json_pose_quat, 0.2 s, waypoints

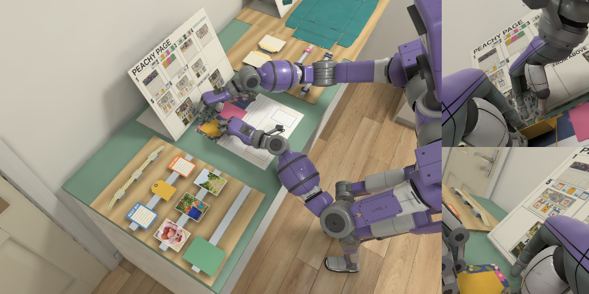R 752 -101 22, 31 33 -89, 86 29 41, 7, tips 16 31 124, 15 63 126, 6 44 75, -10 40 66. L 675 -62 26, 64 -31 -71, -69 16 -70, 0, tips 15 -39 125, 24 -51 126, 6 -55 125, -10 -41 61. Base. Camera 581 652 947, 8 -56 -82, -99 -15 0
{"right": {"position": [0.752, -0.101, 0.022], "rotation": [0.037, 0.547, 0.804, 0.230], "gripper": 0.007, "thumb": [0.016, 0.031, 0.124], "index": [0.015, 0.063, 0.126], "middle": [0.006, 0.044, 0.075], "ring": [-0.010, 0.040, 0.066]}, "left": {"position": [0.675, -0.062, 0.026], "rotation": [0.178, -0.550, 0.742, -0.340], "gripper": 0.000, "thumb": [0.015, -0.039, 0.125], "index": [0.024, -0.051, 0.126], "middle": [0.006, -0.055, 0.125], "ring": [-0.010, -0.041, 0.061]}, "base": [0.000, 0.000, 0.000]}

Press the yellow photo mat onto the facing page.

{"right": {"position": [0.752, -0.101, 0.019], "rotation": [0.036, 0.548, 0.804, 0.230], "gripper": 0.010, "thumb": [0.015, 0.028, 0.125], "index": [0.015, 0.064, 0.126], "middle": [0.006, 0.043, 0.075]}, "left": {"gripper": 0.003, "thumb": [0.015, -0.038, 0.124], "index": [0.024, -0.054, 0.126], "middle": [0.006, -0.058, 0.125]}}
